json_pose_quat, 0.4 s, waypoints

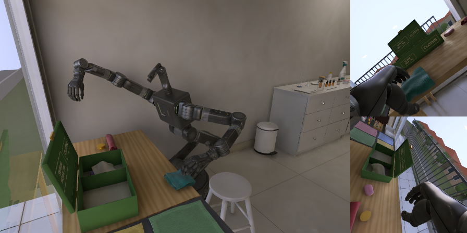R 694 -132 1073, 0 0 -100, 68 74 0, 28, tips 15 26 124, 21 68 126, 4 68 125, -13 69 122, -28 71 109. L 360 538 743, 50 -12 -86, -83 21 -52, 72, tips 15 -3 124, 21 -90 125, 4 -90 125, -13 -90 121, -27 -89 109. Base. Camera 978 1249 1419, -56 -75 -35, -80 60 -1
{"right": {"position": [0.694, -0.132, 1.073], "rotation": [0.002, -0.363, -0.932, 0.000], "gripper": 0.028, "thumb": [0.015, 0.026, 0.124], "index": [0.021, 0.068, 0.126], "middle": [0.004, 0.068, 0.125], "ring": [-0.013, 0.069, 0.122], "little": [-0.028, 0.071, 0.109]}, "left": {"position": [0.360, 0.538, 0.743], "rotation": [0.167, -0.592, 0.760, -0.209], "gripper": 0.072, "thumb": [0.015, -0.003, 0.124], "index": [0.021, -0.090, 0.125], "middle": [0.004, -0.090, 0.125], "ring": [-0.013, -0.090, 0.121], "little": [-0.027, -0.089, 0.109]}, "base": [0.000, 0.000, 0.000]}

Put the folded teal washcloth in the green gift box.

{"right": {"position": [0.694, -0.133, 1.074], "rotation": [0.004, -0.363, -0.932, 0.001], "thumb": [0.015, 0.025, 0.124], "index": [0.021, 0.067, 0.126], "ring": [-0.013, 0.068, 0.122]}, "left": {"position": [0.361, 0.534, 0.722], "rotation": [0.234, -0.586, 0.719, -0.290], "thumb": [0.015, -0.004, 0.124], "index": [0.021, -0.089, 0.125], "middle": [0.004, -0.089, 0.125], "ring": [-0.012, -0.090, 0.121], "little": [-0.028, -0.092, 0.108]}}
